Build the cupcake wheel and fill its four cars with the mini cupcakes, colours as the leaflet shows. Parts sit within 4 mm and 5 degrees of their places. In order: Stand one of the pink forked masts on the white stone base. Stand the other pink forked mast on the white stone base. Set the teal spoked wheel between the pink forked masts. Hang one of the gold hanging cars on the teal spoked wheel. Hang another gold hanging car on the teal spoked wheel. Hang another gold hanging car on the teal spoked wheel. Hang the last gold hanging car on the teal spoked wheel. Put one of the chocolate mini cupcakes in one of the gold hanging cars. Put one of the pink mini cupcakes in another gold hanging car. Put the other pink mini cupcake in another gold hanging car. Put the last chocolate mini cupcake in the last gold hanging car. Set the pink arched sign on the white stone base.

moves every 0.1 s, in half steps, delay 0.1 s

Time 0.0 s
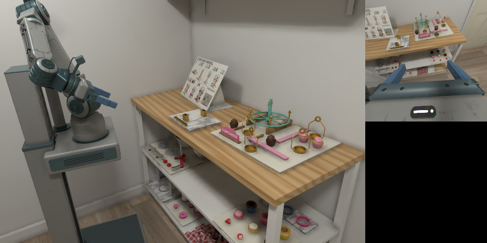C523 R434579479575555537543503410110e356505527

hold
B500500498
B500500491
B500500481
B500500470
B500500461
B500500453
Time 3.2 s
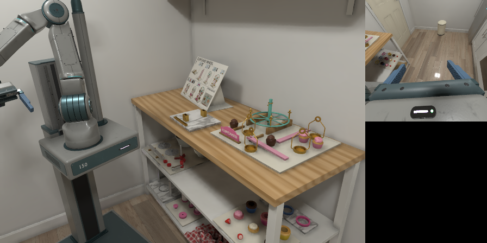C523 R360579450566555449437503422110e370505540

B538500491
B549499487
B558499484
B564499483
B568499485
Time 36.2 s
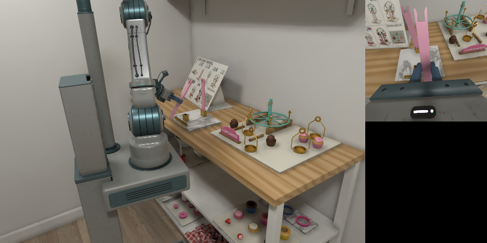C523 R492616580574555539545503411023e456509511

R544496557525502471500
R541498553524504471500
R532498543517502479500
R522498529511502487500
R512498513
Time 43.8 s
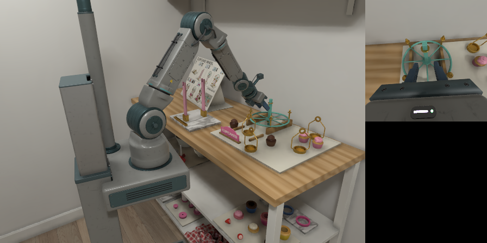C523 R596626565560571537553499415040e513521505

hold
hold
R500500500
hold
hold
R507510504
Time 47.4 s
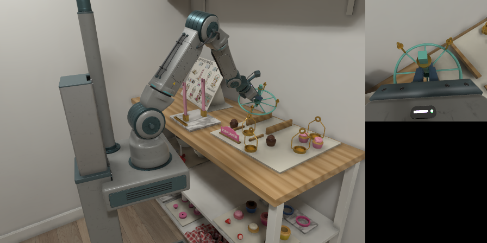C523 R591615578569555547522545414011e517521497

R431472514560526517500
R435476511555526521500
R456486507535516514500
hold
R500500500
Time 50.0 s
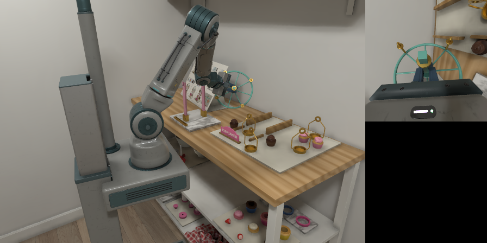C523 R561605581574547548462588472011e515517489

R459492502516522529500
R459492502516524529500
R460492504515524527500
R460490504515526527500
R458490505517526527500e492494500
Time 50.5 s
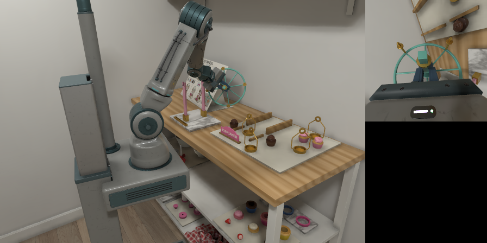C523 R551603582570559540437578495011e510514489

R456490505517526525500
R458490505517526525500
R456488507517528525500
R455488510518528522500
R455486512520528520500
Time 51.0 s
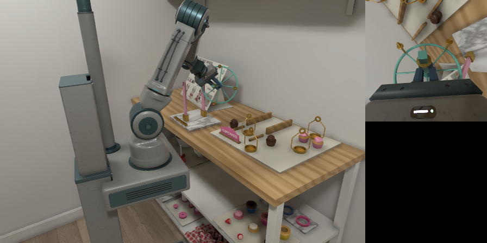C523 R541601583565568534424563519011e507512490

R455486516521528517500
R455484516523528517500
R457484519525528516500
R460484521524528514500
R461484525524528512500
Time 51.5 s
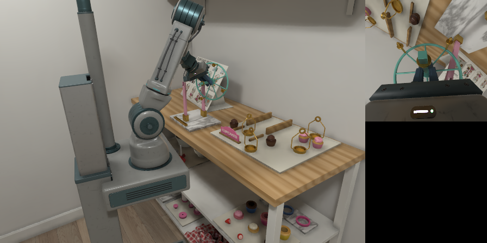C523 R530598587561573531424543548011e504512493

R464486528526528512500e497506521
R468484529528528511500
R470486528528528511500
R469484531527526509500
R467488533527526509500
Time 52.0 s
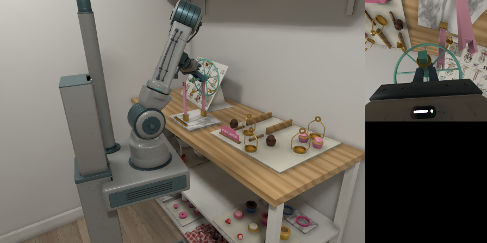C523 R520594594561572532438519576011e502513498

R470492537523522509500
R472498536519518508500
R480502528511510503500
R488508516504504501500
R495506505502502499500
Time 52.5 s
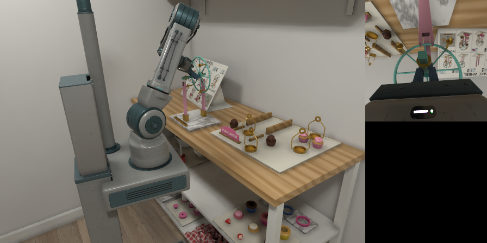C523 R514593603562571534451501587011e501515506

hold
hold
hold
R500500500
R499506498
R501510498501500502500
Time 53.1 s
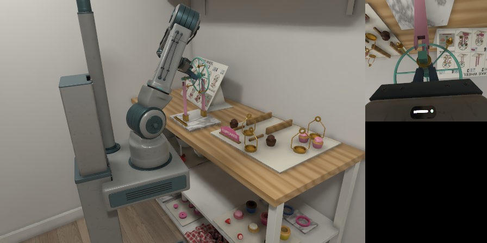C523 R513594604563570534453500588011e501516508

R499510498
R500510500
R500510500
R500510500
R499508498e509506504
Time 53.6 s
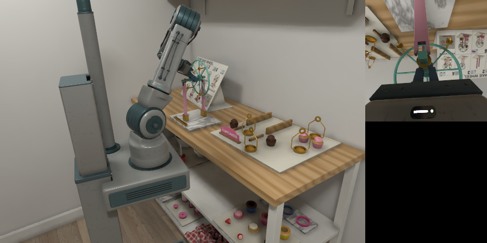C523 R513597604562571534453499588011e502517509

R499508498
R500508500
R500510500
R499510498
R499510498
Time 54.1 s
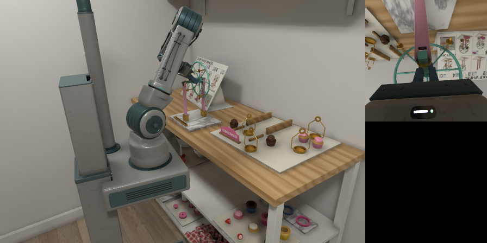C523 R513600604562571534453499588011e503518510

R500510500
R498510501
R500506500
R499502498
hold
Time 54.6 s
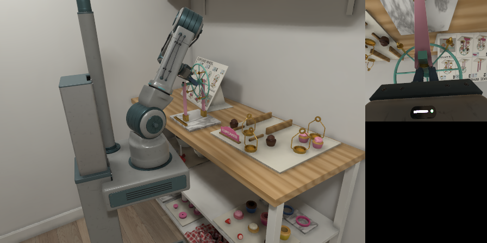C523 R513602604562571534453499588011e504519511

hold
hold
R502500499500500500516
hold
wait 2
R498498499
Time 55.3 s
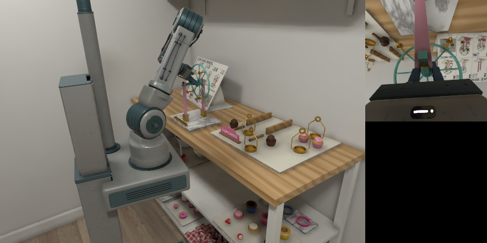C523 R513602604562571534453499588027e504519511

R493492496
R483480490
R471466483499498498500
R466450480493492496500
R469434485483478492500
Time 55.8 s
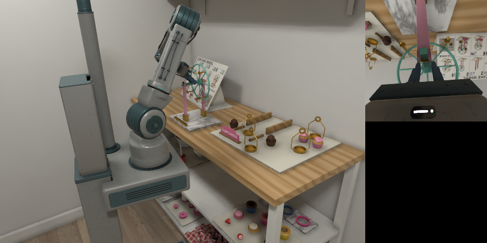C523 R509598601562570534452500588027e501516509

R485428491474466488518e483476459
R507432494469462485500e496482462
R525440493467460484500e503486462
R536446489469460483500e503486458
R545452482471460483500
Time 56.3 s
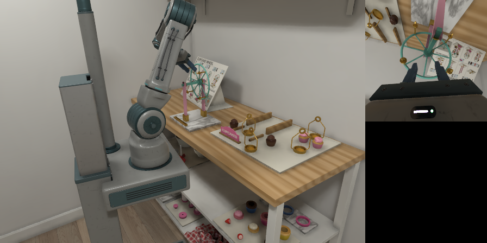C523 R509581599560572536429526566045e497511499

R553458474471458483500
R560464468470458481500
R566468460469458477500e507490438
R571474455471456475500e510494435
R577480447470454473500e514498428
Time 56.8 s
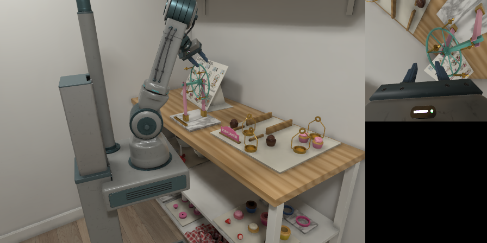C523 R523571591558572539419551527045e498507485

R581484438470454471500e519502423
R578492428467452467500e526508417
R579500422468452465500e530514409
R578510411468454463500e533522403
R574520404467456461500e532530399
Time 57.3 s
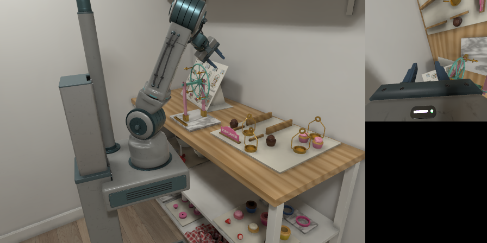C523 R543569574560567544435573478045e504509465

R569532399465456462500
R562542395464458464500
R553550393462458466500
R541556394462460473500
R530556401461462479500
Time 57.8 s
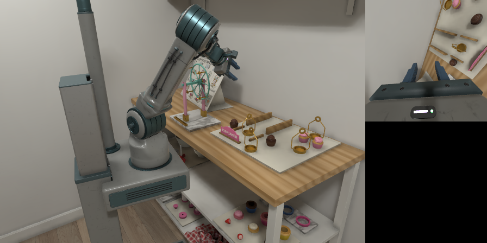C523 R557577550562562548471575440045e509518438

R520554410463464485500
R512552418466466488500
R507550424469468492500
R504548427469468493500
R500548428470468495500
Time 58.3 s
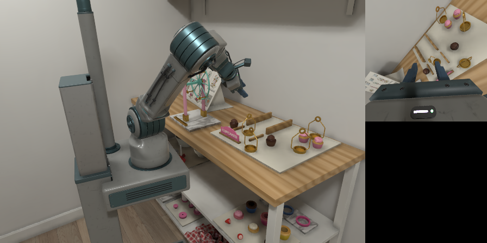C523 R562591528556568547504554416045e506527419

R496552429470466495500
R494556429470464495500e491550442
R492562430471462493500
R496568437473460492500
R500574452475462492500
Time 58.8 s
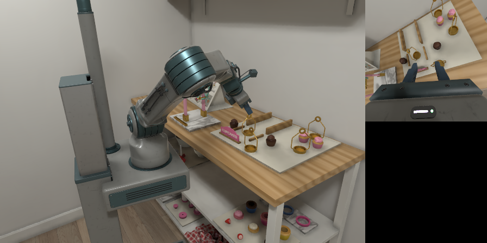C523 R561606508545578544536529411045e503538404

R508568473481470492500
R511550493490484494500
R509530504
R506518507498500501500
R503510505
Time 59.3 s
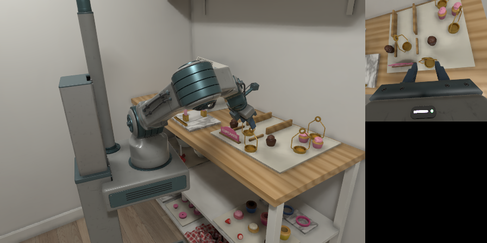C523 R562619504541581543552518417045e506546400

hold
hold
hold
R505508505
R509516512
R515526519502500499500e534520510
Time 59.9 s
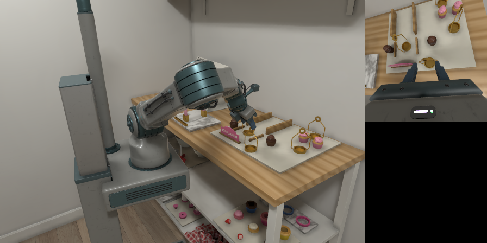C523 R563620505541581542552517417045e508546402

R516530521e540524510
R515530519e538524513
R514526515
R509520510
R505510505
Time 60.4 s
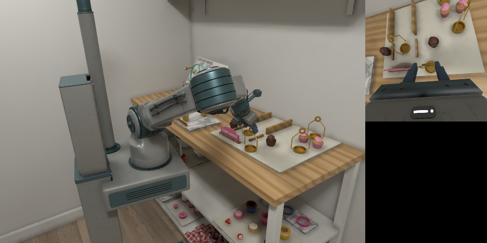C523 R567627509541581543552518417045e517551405

R502504501
hold
hold
R500500500499500498460
R500500500499500498460
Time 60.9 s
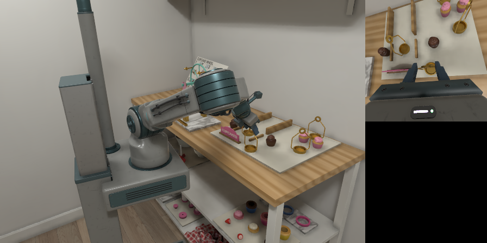C523 R567629510541581543552518417045e518552405

R500500500500500500469
hold
R500502500
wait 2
R500492500
R501480502
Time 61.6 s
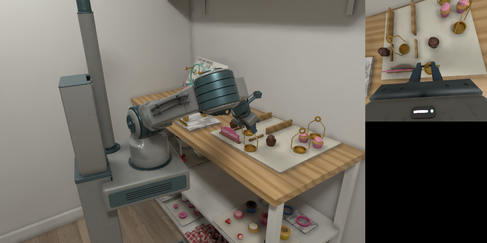C523 R567628510542580543552517417024e518552405

R503458505
R509440512e484470508
R522420529501498502500e499472519
R532412550502496506500e517478533
R527410572502494508500e533478549
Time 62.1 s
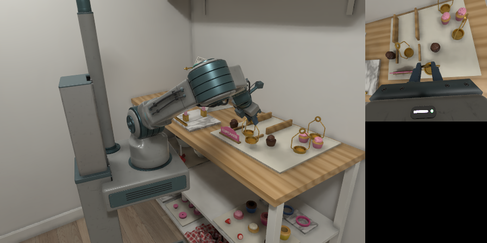C523 R569617512541581543552518417024e516546408

R506420585502492508500e538480560
R475444593500494508500e537470569
R446472595496496509500e529462579
R421498593494500508500e521454588
R407516588492502508500
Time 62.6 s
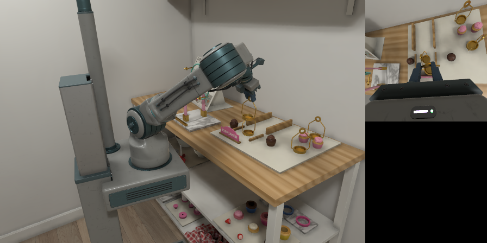C523 R568600533532584545555522419024e524539423

R400526584491506504500
R399528582492508502500
R397528582493510498500e484444622
R399528582497510495500e479452625
R401526581502508491500e471458625
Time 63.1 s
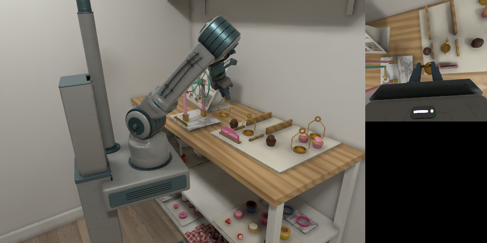C523 R543606555532587537550518415024e524524451

R398524578507506488500e465466621
R394524569509504487500e465476612
R393524559510502489500e467488606
R406520553507502494500e477500595
R428516548505502497500e488510582
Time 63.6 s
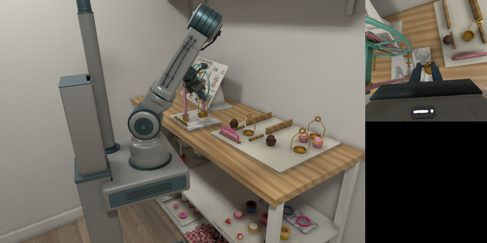C523 R518613574542582539547517413024e517517481

R465512542
R496508534502500499500
R514502521
R513500511
hold
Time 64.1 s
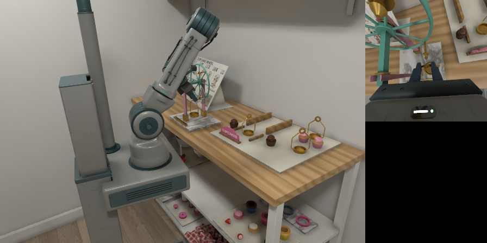C523 R509616583544581540546518413024e517520494

hold
hold
R509502502497508497500
R517504504495516495500
R520504507495514497500
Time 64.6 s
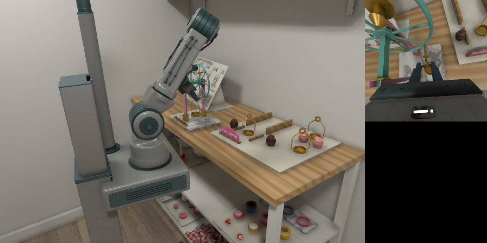C523 R512616584546580538544516412024e517520495

R521502509
R520500507
R517500508
R507502504
R502506501
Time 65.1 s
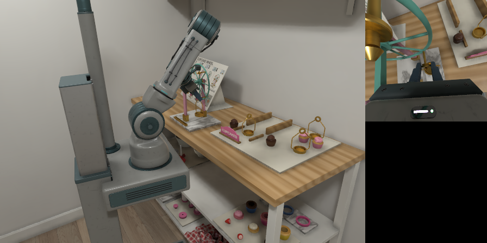C523 R516617586548581534540515410024e518522498

R499508502
R497508505
R497506505
R497504503
R499502502
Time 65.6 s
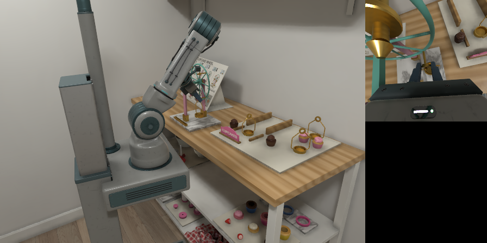C523 R516618587548581535540515410024e518523500

hold
hold
hold
R500500500500500500511
hold
hold
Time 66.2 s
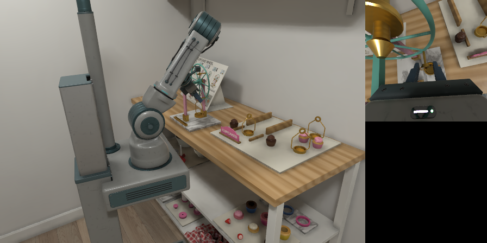C523 R516619588548581535540515410035e518523500

hold
R497496497
R492486494
R484472486e487484483
R478458479e478474471
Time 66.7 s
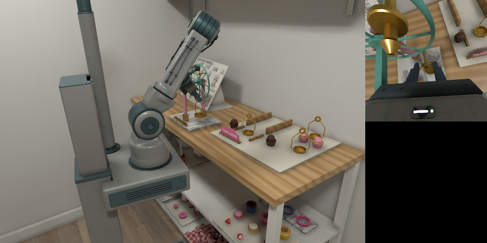C523 R515617587548580535540515410035e518522499

R492454469499500496500e474468457
R518460458498498494500e476468446
R554472453497496488510e484474440
R591480454495494481500e491482442
R614486454495494474500e497488449
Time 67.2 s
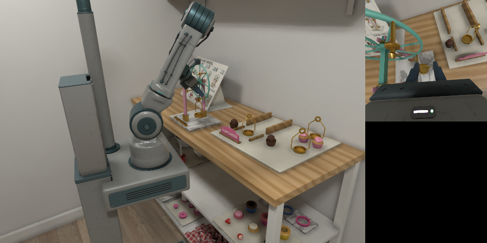C523 R517608579551579535542512410035e512515488

R624492453494494469500e499492455
R628494450497492466500e505498457
R628498450500488467500e515506453
R628498452505486470500e530514447
R627502455506484476500e542526439
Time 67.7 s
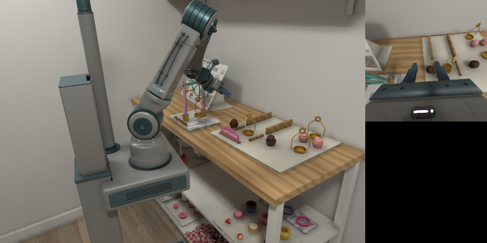C523 R551606565568563538551496414045e513514476

R626504459508484481500e552538429
R625506463509482487500
R625508465509484494500
R625510465508484500500
R625512465503488503500
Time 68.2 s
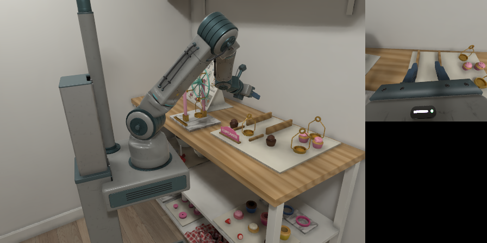C523 R579607556569552550561495421045e525523458

R627516463498492507500
R624518460490494509500
R620520452486498508500
R615518441483500505500
R608520429480502501500
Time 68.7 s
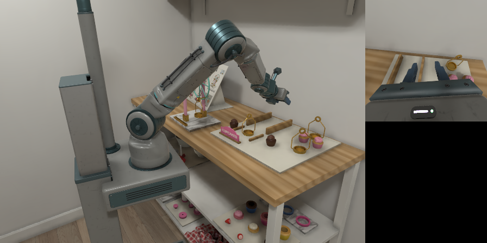C523 R611612546562558553567495426045e530529456

R598520423481502499500
R586522426483502496500
R564522442489500497500
R532512471
hold
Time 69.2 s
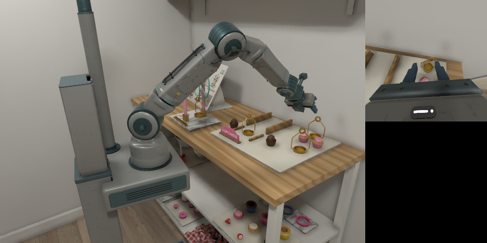C523 R635618528563565543567484427045e533530467

R498498501
hold
hold
hold
R500500500
R499504498499502502500
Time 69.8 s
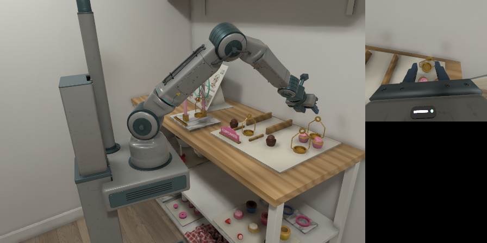C523 R635618527563564543566484427045e534531467

R499512496497502505500
R499520496498500507500
R499528490496500507500
R500530485496502509500e501502535
R500526485496504509500e498500546
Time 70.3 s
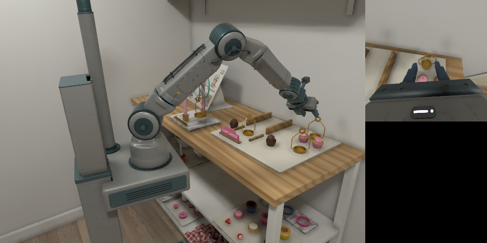C523 R635622526560569541567485427045e534531471

R501520487496504509500e495500553
R504514484496502509500e494502557
R507502486498502507500e491502560
R512488489497502503500e487500561
R513474493498502501500e483500562
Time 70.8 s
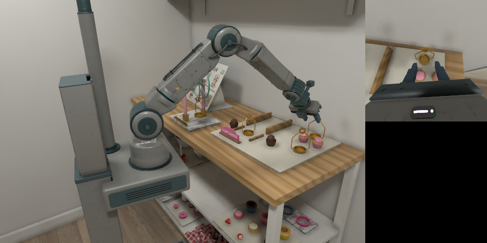C523 R636626522556574538566488425045e533532484

R514460498499502498500e479498561
R516448504501502496500e476498560
R515436511502500493500e473496555
R514430513504498491500e474498550
R510430516503496489500e474496544
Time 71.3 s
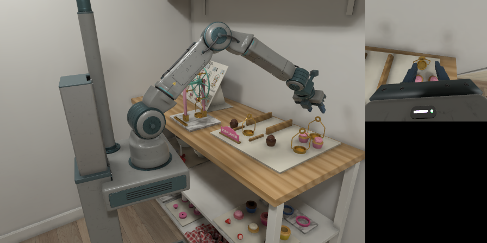C523 R640613523559572538565487425045e528531499

R507432519503496489500e475496538
R505438519501496489500e479496530
R504448515502496491500e481498523
R503462512e488498516
R502480506501500498500e494500510
